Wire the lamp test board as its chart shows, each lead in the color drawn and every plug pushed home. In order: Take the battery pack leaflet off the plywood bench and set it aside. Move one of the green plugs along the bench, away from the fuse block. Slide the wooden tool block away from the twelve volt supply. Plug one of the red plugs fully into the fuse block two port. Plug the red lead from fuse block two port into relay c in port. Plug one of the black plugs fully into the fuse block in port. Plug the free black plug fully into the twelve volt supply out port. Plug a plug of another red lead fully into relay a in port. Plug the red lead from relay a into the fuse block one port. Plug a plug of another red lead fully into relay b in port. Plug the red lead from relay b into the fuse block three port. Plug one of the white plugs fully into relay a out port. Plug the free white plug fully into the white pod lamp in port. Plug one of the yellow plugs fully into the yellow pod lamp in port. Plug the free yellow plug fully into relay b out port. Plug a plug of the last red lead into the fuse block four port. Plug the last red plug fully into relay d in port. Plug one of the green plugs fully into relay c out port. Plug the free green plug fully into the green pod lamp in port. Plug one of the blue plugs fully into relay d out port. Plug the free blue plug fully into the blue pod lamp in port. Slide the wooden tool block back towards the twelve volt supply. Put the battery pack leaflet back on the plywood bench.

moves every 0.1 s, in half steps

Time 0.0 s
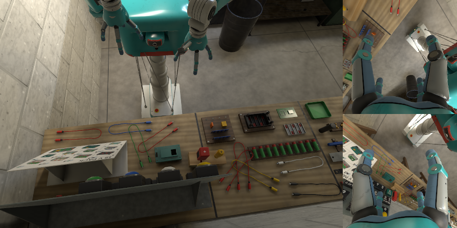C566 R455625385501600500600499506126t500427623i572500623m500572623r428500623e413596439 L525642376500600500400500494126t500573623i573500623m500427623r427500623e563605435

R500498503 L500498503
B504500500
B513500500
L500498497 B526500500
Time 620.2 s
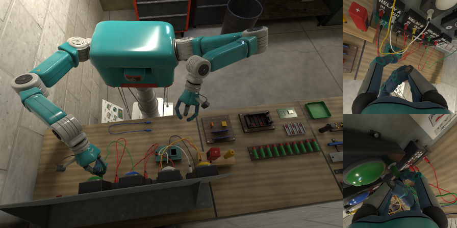C566 R435676266534576444510556582000t500522580i509500621m500493598r492500621e364650342 L516668319482580442476440424000t500478580i515500623m500508597r485500623e587632388

R497500489502502472500
R497500492503500475500e476516505
R499498493500500483500e482512504
hold
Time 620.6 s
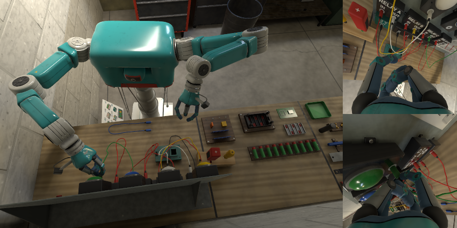C566 R435676265546570445519552583000t500522580i509500621m500493598r492500621e359654343 L516668319482580442476440424000t500478580i515500623m500507598r485500623e587632388

hold
hold
R501498490500500506500
R503498489499500513500
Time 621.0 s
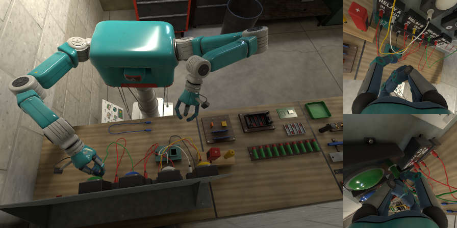C566 R435676265546570446519552583000t500522580i509500621m500493598r492500620e359654343 L516668319482580442476440424000t500478580i515500623m500508598r485500623e587632388

R503498486497500517500
R504498484495500520500
R503498483495500523500
R504498482495502523500
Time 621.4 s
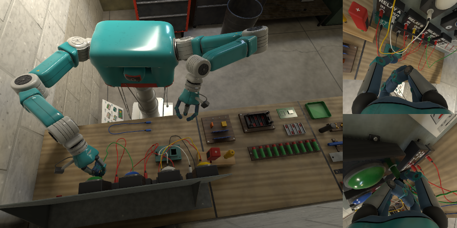C566 R435676265537575445512555582000t500522580i509500621m500492597r492500620e364650342 L516668319482580442476440424000t500478580i515500623m500508598r485500623e587632388

R504498482496502518500
R504498482496500516500
R503498480497500506500
R501498482499500496500
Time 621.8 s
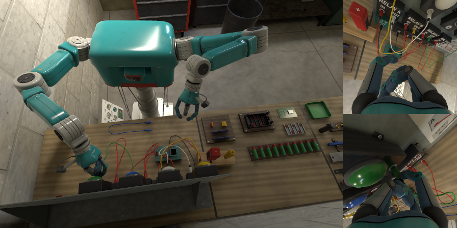C566 R435676265528578444505557582000t500522580i510500621m500493598r492500620e368648342 L516668320482580442476440424000t500478580i515500623m500507598r485500623e587632388

R500498489
R501498496
R501498496499502499500
R501498496
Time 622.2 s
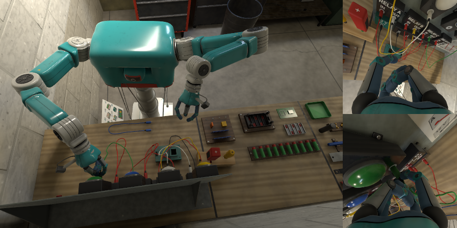C566 R435676265529577444506557582000t500522580i510500621m500493598r492500620e366648342 L516668319482580443476440424000t500478580i515500623m500508597r485500623e587632388

hold
hold
Ri496500496m500492494r501500497
Ri509500499m500490489r491500499
hold
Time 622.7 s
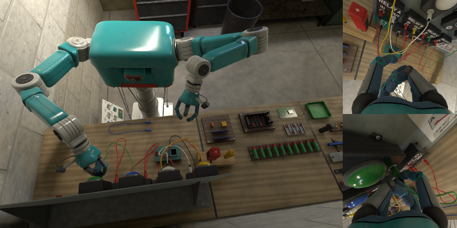C566 R435676265529577443507557582000t500522580i511500620m500493599r491500618e366648342 L516668319482580443476440424000t500478580i515500623m500507598r485500623e587632388

Ri509500499r491500499
Ri507500501r493500501
Ri501500502r498500503
Ri496500503r503500503
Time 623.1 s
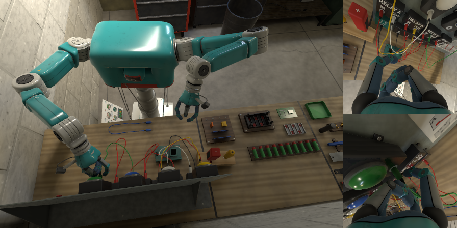C566 R435676264529577443507557582000t500522580i520500620m500493598r482500619e366648342 L516668319482580443476440424000t500478580i515500623m500508598r485500623e587632388

hold
Ri496500501r503500502
Ri498500501m500491489
hold
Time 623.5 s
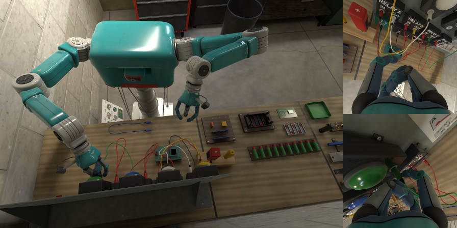C566 R435676264529577443507557582000t500522580i515500623m500493598r485500623e366648342 L516668319482580443476440424000t500478580i515500623m500507598r485500623e587632388

hold
R493482518
R485468538500498500500
R474466564499490501500
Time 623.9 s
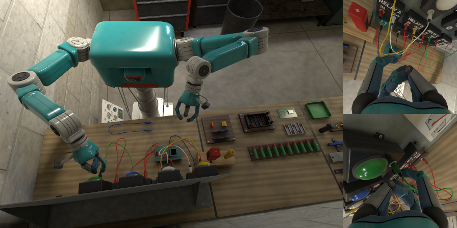C566 R433672270530577443506558582000t500522580i515500623m500493598r485500623e363646344 L516668319482580443476440424000t500478580i515500623m500508598r485500623e587632388

R466476584500480503500
R460494592499470504500
R463508592499464504500
R477520587499462507500
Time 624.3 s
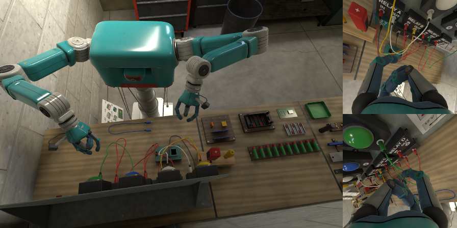C566 R426672289540577450486559580000t500522580i515500623m500492598r485500623e346646352 L516668319482580443476440424000t500478580i515500623m500508598r485500623e587632388

R491526578499462507500e451510530
R504534568497462506500
R511538561497462503500
R515542556497462503500
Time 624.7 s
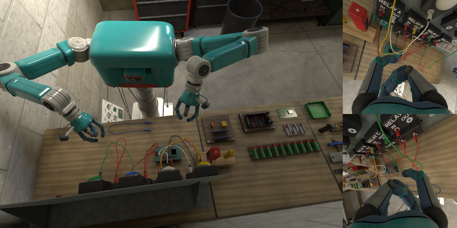C566 R427680303549578461462560571000t500522580i515500623m500493598r485500623e338650357 L516668319482580443476440424000t500478580i515500623m500507598r485500623e587632388

R515540556497462506500
R518540556497462506500
R518540556496462504500
R519542555496462504500
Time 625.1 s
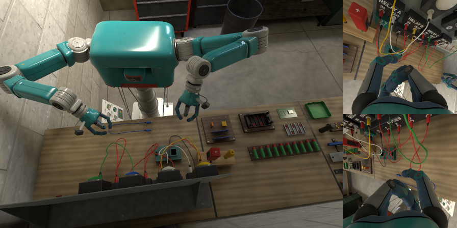C566 R431690315556579473442560555000t500522580i515500623m500493598r485500623e335655357 L516668319482580443476440424000t500478580i515500623m500508597r485500623e587632388

R520542551496462504500
R526542548494462503500
R529542545494462503500
R532542542496462501500
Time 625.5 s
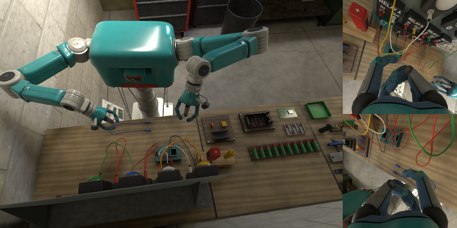C566 R437699325559579486428560534000t500522580i515500623m500493598r485500623e335661355 L516668319482580443476440424000t500478580i515500623m500507598r485500623e587632388

R534544539494462500500
R537544536494462500500e524526478
R540546536493462501500e531528474
R539544535493462501500e536532474
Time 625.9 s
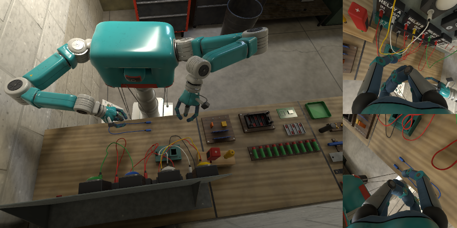C566 R445710333561579500421561509000t500522580i515500623m500493598r485500623e341667350 L516668319482580443476440424000t500478580i515500623m500508598r485500623e587632388

R537546536494462500500
R539550538494462500500
R540556536493464501500
R541570538494470500500
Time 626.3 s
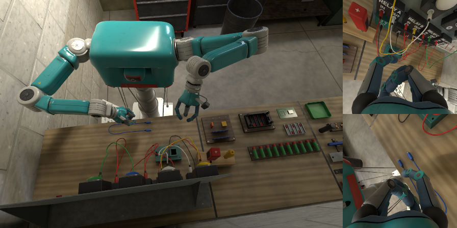C566 R453722341559580513422560485000t500522580i515500623m500492598r485500623e349676345 L516668319482580443476440424000t500478580i515500623m500508598r485500623e587632388

R540586536497476500500
R536584526497486500500
R533576515
R524554507
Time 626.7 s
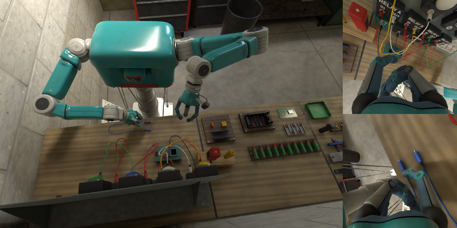C566 R460738346557580517423560477000t500522580i515500623m500493598r485500623e358687343 L516668319482580443476440424000t500478580i515500623m500507598r485500623e587632388

R514534503
R506516503500500500500
R501506501
hold
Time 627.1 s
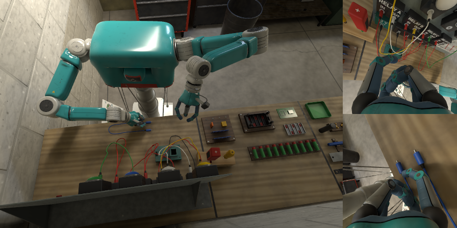C566 R462743346558580517423560477000t500522580i515500623m500493598r485500623e360691343 L516668319482580443476440424000t500478580i515500623m500508597r485500623e587632388

hold
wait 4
R501500501
R504502501
R509504503500502500500
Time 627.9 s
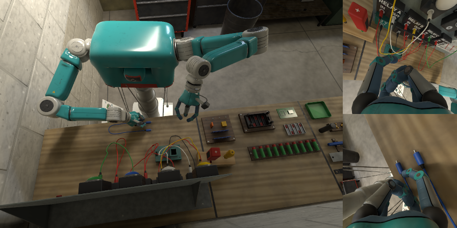C566 R463744346558580517423560477000t500522580i515500623m500493598r485500623e360691343 L516668319482580443476440424000t500478580i515500623m500508598r485500623e587632388

R509506503
R509506503500502500500
R507506501
R507506501500502500500
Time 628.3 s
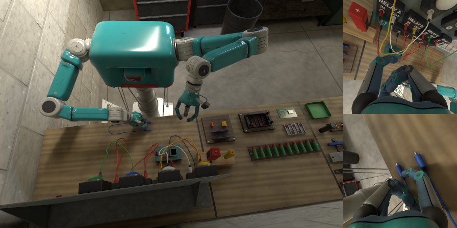C566 R464745346558580516423560479000t500522580i515500623m500492598r485500623e362693342 L516668319482580443476440424000t500478580i515500623m500508598r485500623e587632388

R507506501
R507506501500502500500
R506506503
R504508501500502500500
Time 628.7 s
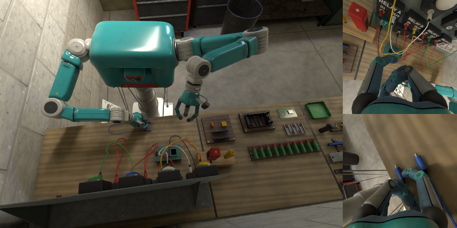C566 R466747346558580516423560480000t500522580i515500623m500493598r485500623e363694342 L516668319482580443476440424000t500478580i515500623m500507598r485500623e587632388

R501508501
R501508501
R501508501
R500498503
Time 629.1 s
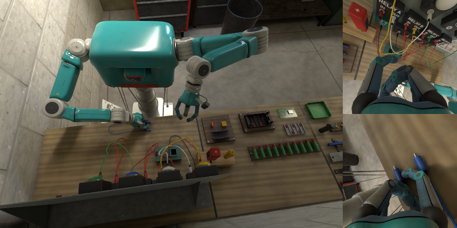C566 R466749346558580515423560480000t500522580i514500623m500493598r485500623e364695343 L516668319482580443476440424000t500478580i515500623m500508598r485500623e587632388

Ri502500501r500500501
Ri502500501
hold
Ri503500501
Rr499500500
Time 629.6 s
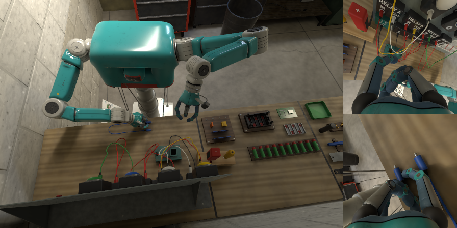C566 R466748346558580515423560480000t500522580i515500623m500493598r486500623e364695343 L516668319482580443476440424000t500478580i515500623m500507598r485500623e587632388

Ri492500500r509500499
Ri485500494r516500493
hold
Ri488500494r512500493
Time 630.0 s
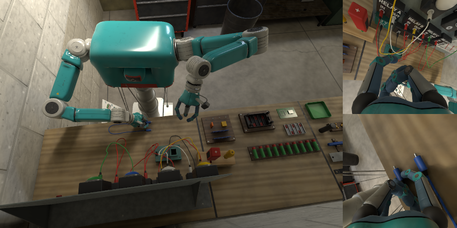C566 R466748346558580515423560480000t500522580i512500624m500493598r490500623e364695343 L516668319482580443476440424000t500478580i515500623m500508598r485500623e587632388

hold
hold
hold
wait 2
Ri489501495
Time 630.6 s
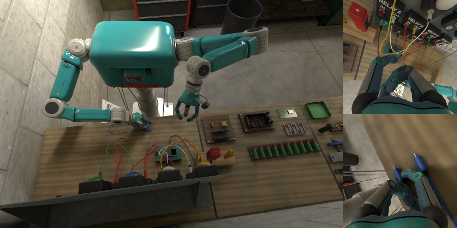C566 R466748346558580515423560480000t500522580i512500624m500493598r490500623e364695343 L516668319482580443476440424000t500478580i515500623m500507598r485500623e587632388

hold
hold
R500476500
R499452496500502500500
